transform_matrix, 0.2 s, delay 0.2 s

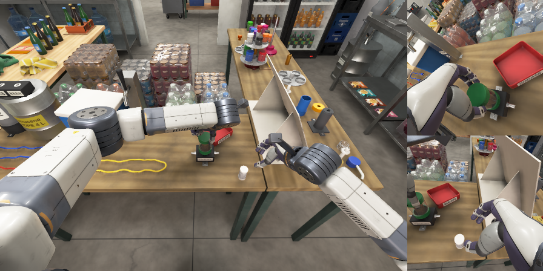R 530 -108 144, 9 49 -87, 98 -19 0, 46, tips 15 16 124, 24 77 125, 6 77 125, -10 40 66, -21 39 60. L 609 89 121, 0 0 -100, -64 -77 0, 46, tips 14 -15 124, 24 -76 125, 6 -76 126, -10 -43 56, -22 -41 51. Base. Head 10 48. Camera 128 13 662, 67 11 -74, 17 -99 0
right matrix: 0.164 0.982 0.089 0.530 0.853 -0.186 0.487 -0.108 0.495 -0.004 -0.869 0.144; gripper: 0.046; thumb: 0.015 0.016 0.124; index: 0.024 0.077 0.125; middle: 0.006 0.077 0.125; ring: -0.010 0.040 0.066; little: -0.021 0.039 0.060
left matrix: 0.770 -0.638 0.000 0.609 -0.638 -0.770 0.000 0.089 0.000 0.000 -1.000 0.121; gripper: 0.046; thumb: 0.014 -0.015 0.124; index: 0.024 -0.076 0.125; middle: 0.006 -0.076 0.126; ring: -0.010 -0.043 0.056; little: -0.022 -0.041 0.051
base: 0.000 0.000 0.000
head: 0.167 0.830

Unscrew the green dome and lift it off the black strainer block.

right matrix: 0.164 0.983 0.089 0.530 0.853 -0.186 0.488 -0.108 0.496 -0.004 -0.868 0.144; gripper: 0.045; ring: -0.010 0.041 0.066
left matrix: 1.000 -0.017 0.002 0.609 -0.017 -1.000 0.003 0.089 0.001 -0.003 -1.000 0.124; gripper: 0.031; thumb: 0.017 -0.029 0.122; index: 0.023 -0.070 0.124; middle: 0.006 -0.070 0.124; ring: -0.011 -0.042 0.056; little: -0.021 -0.041 0.052
